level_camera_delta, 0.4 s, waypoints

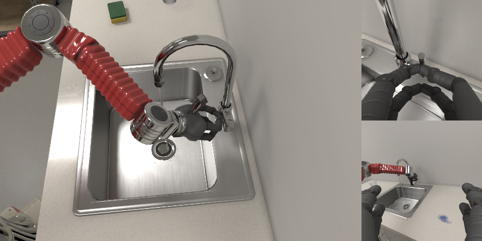R -478 510 -28, 85 7 53, 52 12 -85, 126, tips 18 -74 147, 18 74 147, -18 74 147, -18 -74 147. L 79 730 456, 68 62 40, 51 1 -86, 0, tips 17 3 144, 18 -7 146, -18 -5 145, -18 5 145. Camera 1754, -2 85 53, 100 2 0

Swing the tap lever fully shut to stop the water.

R501500500 L526492503500500499500t501474482i500542467m500540469r500460469
